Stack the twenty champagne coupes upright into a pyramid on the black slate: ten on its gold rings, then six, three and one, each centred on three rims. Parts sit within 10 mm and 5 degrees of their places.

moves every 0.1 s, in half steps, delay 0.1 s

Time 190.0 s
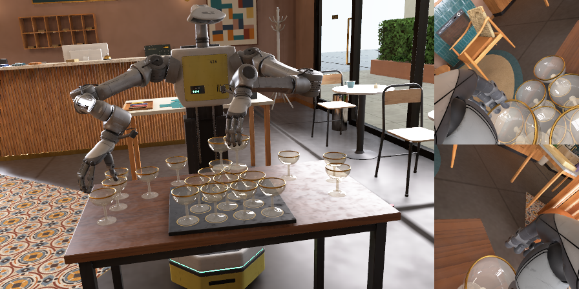C516 R393622552500600500435500424103t509491633i525610636m506611635r489611631e359559644 L510593572500600500531500595081t511497634i525400636m507398635r489402631e592557647

R503540503 L501528502t498478499i498512500r500503500e496512501
R501536502 L501524502t498481500i498510501m501506500
R499524502 L501516502t497482500r500502500
R501510502 L503508503t497483500i499509501
R503500503 Lt497481500i499510501
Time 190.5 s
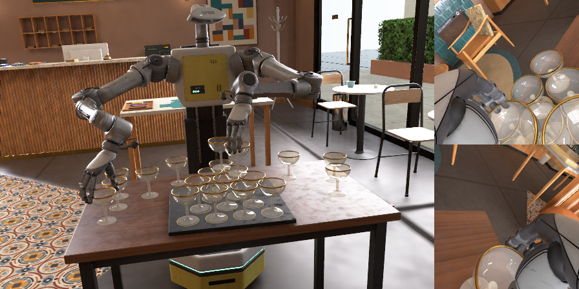C516 R393630552500600500435500424103t509491633i525610636m506611635r489611631e360564644 L510599572500600500531500595082t511497634i525400636m507398635r489402631e592560647

L503500503t498478499i499512500m500507499r501503500
Lt498477499m500507500
Rm500498500r500498500 Lt498482500i499510501m500506500r500502500
Rt501503500i500497500m500494500r500495500 Lt499494500i499503500m500502500r500501500
Rt501507500i500493500m500491500r500492500 Lt500501500i500499500m500499500r499500500
Rt502510500i500491499m500490500r500490500 Lr500499500
Ri500495499m500495500r500495500 Lt500501500i500499500m500499500
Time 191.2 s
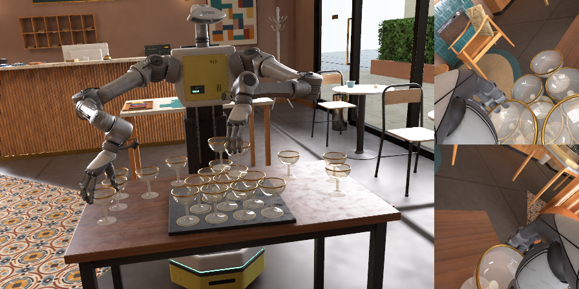C516 R393631552500600500435500424095t509495634i525606636m506605635r489606631e360564644 L511599572500600500531500595084t511498633i525400635m507397635r489402631e592560648

Rt500501499i500497500m500501500r500496500 Li500499500m500499500r500498500
Rt500506501i500496501m500498500r500496500 Lt500502500i500497500m500497500r500496500
Rt501521501i499488501m500493500r500495500 Lt499508500i500494501m500494500r500491500
Rt502535498i499480500m500488499 Lt499509500i499494500m500492500r500491500
Rt502537497i499478500m500488500 Li499495500m500495500r500492500
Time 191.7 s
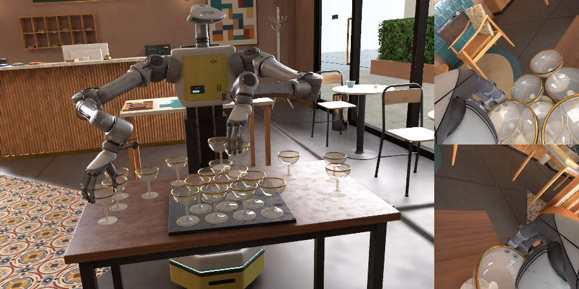C516 R393631552500600500435500424083t511502634i525600636m506602635r489597631e360564644 L511600572500600500531500595092t510502633i525395636m507394635r489396631e592560648

Rt502536496i499478499m500486499r500494500 Lm500499500r500496500
Rt501532497i499479499m500487499
Rt501529498i499481500m500488499r500495500
R501488502t501527499i499484500m499490500 L501490502
R503476503t500523500i499487500m499492500r500497500 L501480502
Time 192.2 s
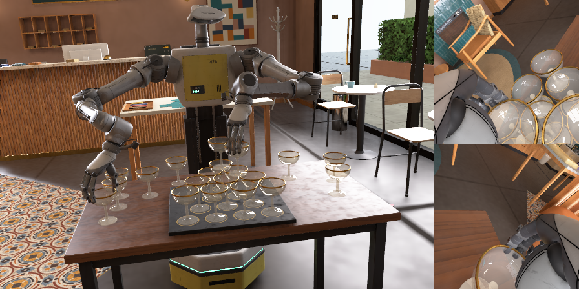C516 R393631552500600500435500424080t511503634i525598635m507600635r489595631e360564644 L511600572500600500531500595103t509509633i525390635m507389635r489389631e592560648

R514458504500498500500t500520500i499489500e504492493 L503460503
R528446505500496500500t500518500m500493500r500498500e504490493 L507446504
R555442513500488500500t500519500 L527434507500504500500
R582446518500478500500t500518500i499490501 L551438512500510500500
R601448519500470500500t500518501 L580462520500516500500
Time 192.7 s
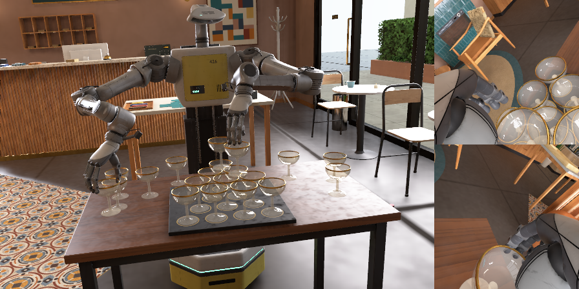C516 R399621553500600500438500421081t511502634i525598635m507601635r489595631e360561643 L513589573500600500532500595103t509509633i525390635m507390635r489389631e594554647

R604448520500466500500t500517501 L597492526500522500500
R601450519500462500500t500520500i499488500 L601518532500528500500
R596452520502462501500t500527499i499485500m500491500r500497500 L596532536500532500500
R593454517502460501500t501534497i499481499m500489499r500496500e527496476 L589540545502534501500
R588456518501460498500t501532498i499482500 L585540552502536501500
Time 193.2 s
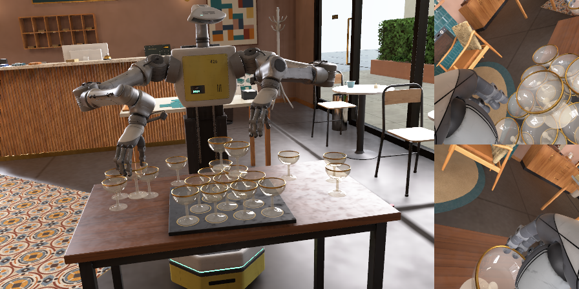C516 R425608558500600500465500406081t511502634i525598636m507601635r489595631e364556638 L535588580501600499551500586103t509509633i524390635m507390635r489389631e612550663

R586458517501460498500t501530498 L579540559502536501500e553484570
R586456517500460500500t500527499i499484500m499490500 L571540565500536500500
R586456517500460500500t500525499i499485500m499491500 L566542570500536500500
R586456517501462498500t500523499i499486500r501497500 L559540574502538501500
R588454518501462498500t500523499i499487500 L550540582502538499500
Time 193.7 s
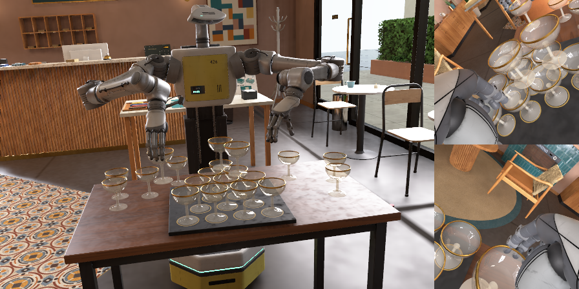C516 R448598563499600500501500400081t511503634i525598635m506601635r489595631e371554632 L555599595500600499576501565103t509509633i524390635m507390635r489389631e626547683

R594454519501462498500t500522499m500492499 L544542589502536499500
R599452518501462498500t500521500i499488501 L537542593502534501500
R599452518500464500500t499519500i499489500m500493499r500498500e563494467 L532538596502534501500
R599464518500470500500t499517500i499491500m500494500 L524538596502530499500
R594484519501476498500t499516500 L517536592502526499500
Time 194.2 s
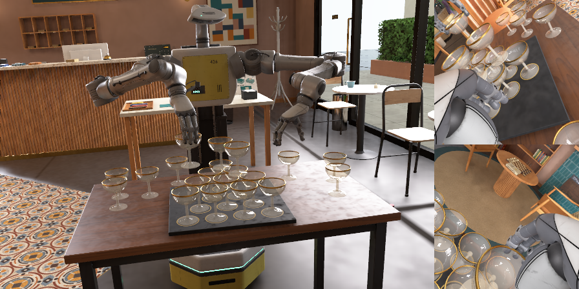C516 R473586567499600500534500406081t511502634i525598636m507600635r489595631e384550624 L566609617500600498593501537103t509509633i524390635m507390635r489389631e633543700

R567516514499484498500t499515500i499492500m500495500 L508534577504520499500
R533540509t499514501r500499500 L503532557504514501500
R507542504t499512501i499493501 L499528533502508501500
R498530501t499511501i499494501m499496500 L498520516
R498512501t499514501i499493501m499495500 L498510506501502498500
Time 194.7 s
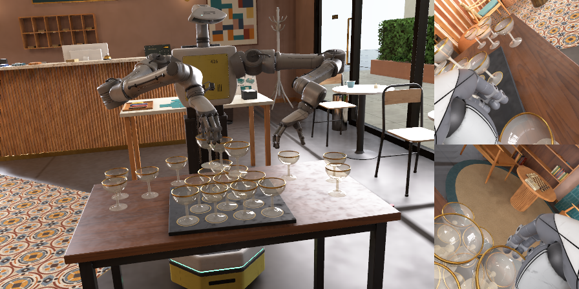C516 R488590570500600500546500411082t511501634i525598635m507600635r489595631e394553621 L569618634500600499598500522103t509509633i524390635m507390635r489389631e635541710

Rt500521500i499489500m500493500r501498500
Rt500528499i499485500m500491500r501497500
R497498503t500531498i499483500m500490500
Rt500529498r500496500
Rt500527499i499485500m500491499
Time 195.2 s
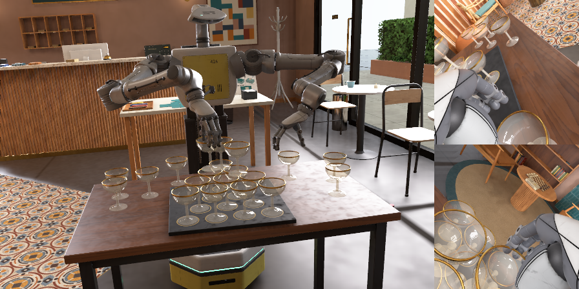C516 R488593570500600500545500411081t511503634i525598636m507600635r489595631e394554621 L569620635500600500598500521103t509509633i524390635m507390635r489389631e635542710

R496498501t499525499i499486500r500497500 L495498503
R493498502t499522499i499487500m500492499 L493498502
R493498502t499520500i499488500m500493500
R495498503t499519500i499489500 L496498501
Rt499518500i499490500m500494500r500498500
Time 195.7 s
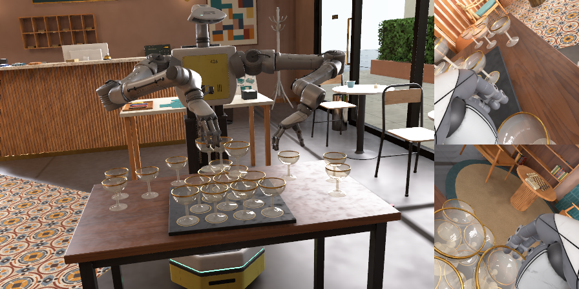C516 R487593570500600500545500411081t511502634i525598635m507600635r489595631e393554621 L568620635500600500598500521103t509509633i524390635m507390635r489389631e635542709

Rt499516500i500491500
Rt499515501
R500504500t498514501i499492501m499495500 L499508502
R502512499t498514501r501499500 L499522502
R502520501498500501500t499517500 L499534502
R499526502t499525499i499487500m500492500r501497500 L499542502
R497524503t500533498i499482500m500490500r500496500 L498536501500500500500
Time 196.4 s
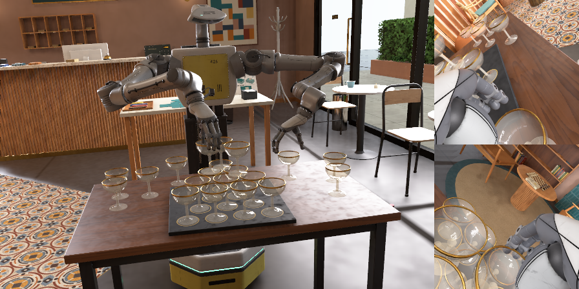C516 R487595569500600499545499411082t511502634i525598636m506600635r489595631e394556621 L568624635500600500598500521103t509509633i524390635m507390635r489389631e635545709

R498518501t500531498 L498526501
R498508501t499528498i499484500m500490499 L498512501
Rt499526499i499485500m500491499
Rt499524499i499486500r500497500
Rt499522499i499487500m500492499
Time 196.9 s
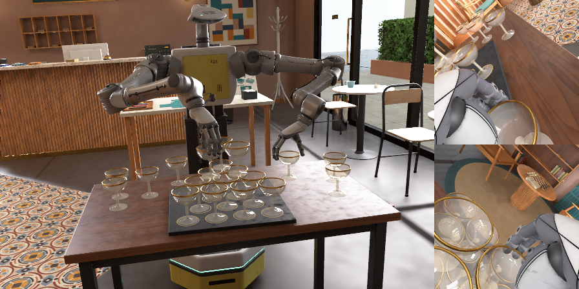C516 R487600569499600499545499411081t511503634i525598636m507600635r489595631e394558622 L568630635500600500598500521103t509509633i524390635m507390635r489389631e634549708

Rt499517500i500490500m500494500r500498500 Lt500497500i500501500m499502500r500501500
Rt499507500i500496500m500498500r500499500 Lt501494500i500504500m499505500r500505500
Rt500501500i500501500m500501500r500501500 Lt501491500i500507500m500508500r500508500
Rt500500501 Lt501495500i500509500m500505500r500510500
Rt500500501i500501500m500501500r500501500 Lt501494500i500504500m500505500r500505500
Rt500500501i500501500m500501500r500501500 Lt501496500i501504500m500505500r500505500
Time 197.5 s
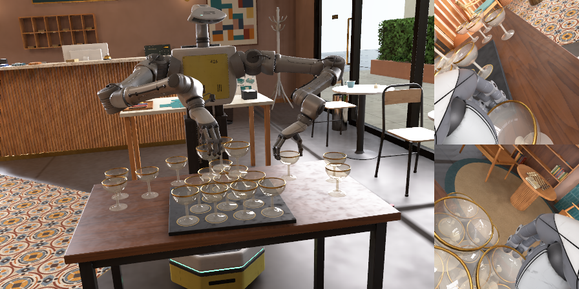C516 R487600569499600499545499411085t510500634i525600635m507602635r489596631e394558622 L568630635500600500598500521086t510500634i524399636m506397635r489398631e634549708

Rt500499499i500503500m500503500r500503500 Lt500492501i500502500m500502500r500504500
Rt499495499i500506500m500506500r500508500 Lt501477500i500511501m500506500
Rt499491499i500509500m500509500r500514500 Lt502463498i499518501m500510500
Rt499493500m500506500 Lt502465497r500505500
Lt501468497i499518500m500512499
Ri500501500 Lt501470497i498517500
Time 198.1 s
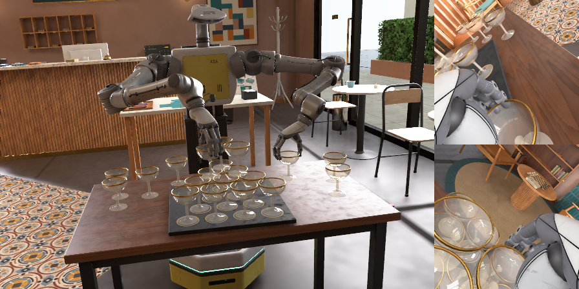C516 R487600569499600499545499411103t509492633i525610635m507611635r489610631e394558622 L568631635500600500598500521080t511496634i525400636m506398635r489401631e634549708

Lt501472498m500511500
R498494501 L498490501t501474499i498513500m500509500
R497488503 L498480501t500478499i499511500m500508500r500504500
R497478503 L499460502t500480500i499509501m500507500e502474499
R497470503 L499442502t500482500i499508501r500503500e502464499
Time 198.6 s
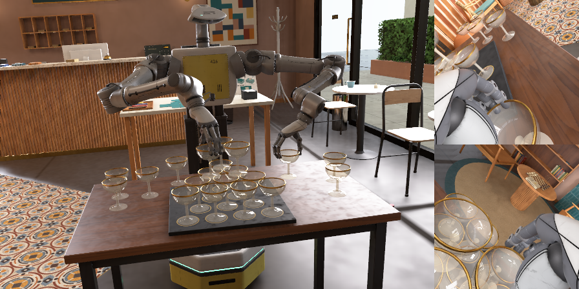C516 R487599570499600499545499411103t509491633i525611635m507611635r489611631e393557622 L568628635500600500598500521081t511497634i525401636m506398635r489401631e634548708

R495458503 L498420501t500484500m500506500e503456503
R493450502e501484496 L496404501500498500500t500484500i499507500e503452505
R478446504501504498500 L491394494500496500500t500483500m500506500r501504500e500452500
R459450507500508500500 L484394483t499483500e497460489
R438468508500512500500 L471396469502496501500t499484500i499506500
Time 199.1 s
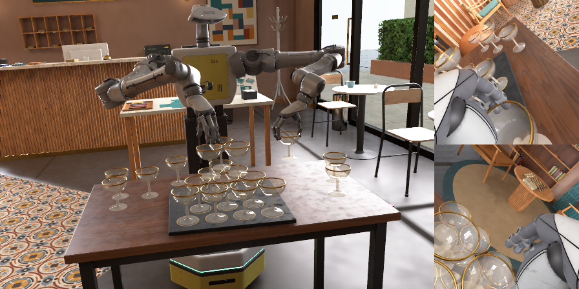C516 R485587570500600499544499410103t509491633i525611635m507611635r489611631e392553621 L567606634500600499597500523079t511496634i525402636m506399635r488401631e635536710

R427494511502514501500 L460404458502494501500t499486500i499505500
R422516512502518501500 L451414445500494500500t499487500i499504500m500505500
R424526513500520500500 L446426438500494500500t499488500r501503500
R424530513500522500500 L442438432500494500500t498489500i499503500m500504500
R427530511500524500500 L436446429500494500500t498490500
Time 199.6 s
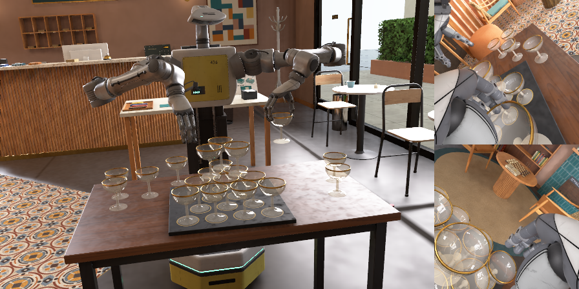C516 R466589572500600499530499405103t509491633i525611635m507611635r489611631e379551627 L557584620500600500596500528080t511496634i525402635m506399635r488401631e632533698

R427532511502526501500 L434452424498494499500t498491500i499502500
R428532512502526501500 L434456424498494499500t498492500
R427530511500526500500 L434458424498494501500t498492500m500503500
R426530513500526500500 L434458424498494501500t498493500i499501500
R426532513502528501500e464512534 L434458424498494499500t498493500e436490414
